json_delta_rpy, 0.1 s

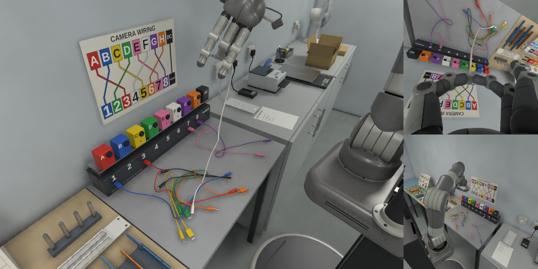R 461 237 1332, 29 25 -92, -51 86 7, 9, tips 0 -18 159, 30 95 177, 0 14 161, -30 95 176. Base. Camera 1 725 1558, 59 -54 -60, -67 -75 1

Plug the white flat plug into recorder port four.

{"arm": {"position": {"x": 1.4, "y": 0.2, "z": 6.5}, "rotation": {"roll": 0.0, "pitch": 0.0, "yaw": -0.5}, "grip": 0.00}}
